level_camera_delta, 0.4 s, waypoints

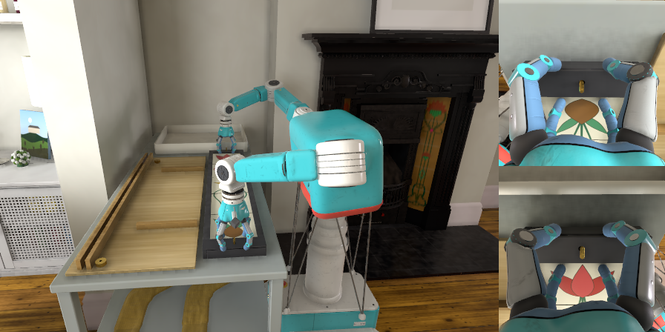R -117 519 1573, 0 100 0, 77 0 -64, 75, tips 0 -43 123, 44 0 123, 0 45 123, -45 0 123. L -40 518 758, 1 100 -1, -63 0 -77, 75, tips 0 43 123, 43 0 123, 0 -45 123, -45 0 123. Base. Camera 562, 0 36 93, 100 0 0

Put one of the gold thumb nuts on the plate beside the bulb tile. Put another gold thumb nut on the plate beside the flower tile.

R501496499500500500503t500498500i503500500m500501500r498500500 L501497500500500500503t500502500i502500500m500499500r499500500 B500500500
